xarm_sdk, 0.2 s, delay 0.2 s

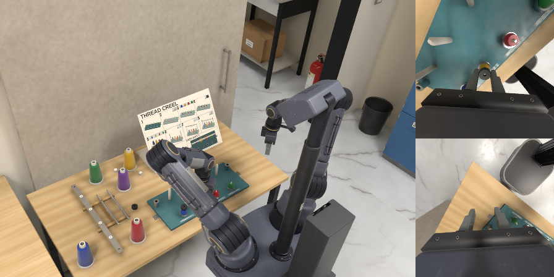R 386 -332 181, 0 0 -100, -65 76 0, 44. L 402 42 66, 0 0 -100, -83 -56 0, 27. Base. Camera -525 847 1436, 58 -51 -64, -62 -78 7
right.set_servo_cartesian([386.1, -332.4, 180.7, 180.0, -0.1, -139.7])
right.set_gripper_position(338)
left.set_servo_cartesian([402.5, 41.8, 65.9, 179.9, 0.0, -55.7])
left.set_gripper_position(207)
base.move(0.0, 0.0, 0.0)

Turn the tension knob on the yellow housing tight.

right.set_servo_cartesian([386.3, -332.3, 180.7, 180.0, -0.1, -139.7])
left.set_servo_cartesian([403.2, 41.8, 65.7, 179.9, 0.1, -55.9])
left.set_gripper_position(331)
